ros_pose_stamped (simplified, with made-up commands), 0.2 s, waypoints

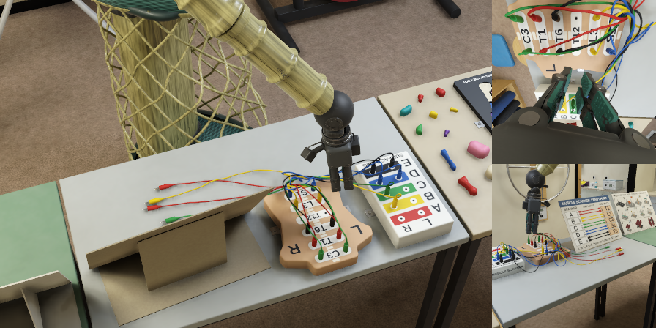R 735 -428 150, 12 7 -99, -53 85 0, 20. Camera 1132 -1499 1464, -35 57 -74, 86 50 -2
pose: {position: {x: 0.7347, y: -0.4278, z: 0.1503}, orientation: {x: -0.274, y: 0.959, z: 0.019, w: 0.069}}
gripper: {position: 0.0200}

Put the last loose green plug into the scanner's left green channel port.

pose: {position: {x: 0.6310, y: -0.4881, z: 0.1503}, orientation: {x: -0.318, y: 0.936, z: -0.050, w: -0.144}}
